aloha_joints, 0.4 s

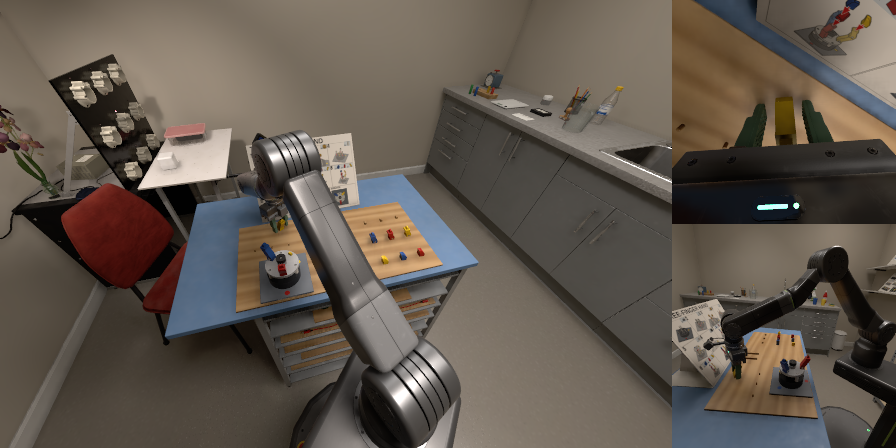R joints -68 62 54 0 64 -15, 373 587 27, 0 0 -100, 99 -13 0, 42. Torso joints 469. Base. Head 31 43. Camera -99 47 675, 62 38 -68, 52 -85 0
[-1.178, 1.086, 0.934, 0.000, 1.120, -0.261, 0.38, 0.469, 0.000, 0.000, 0.000, 0.549, 0.749]

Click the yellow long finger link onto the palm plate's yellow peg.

[-1.177, 1.090, 0.929, 0.000, 1.125, -0.261, 0.00, 0.469, 0.000, 0.000, 0.000, 0.548, 0.749]
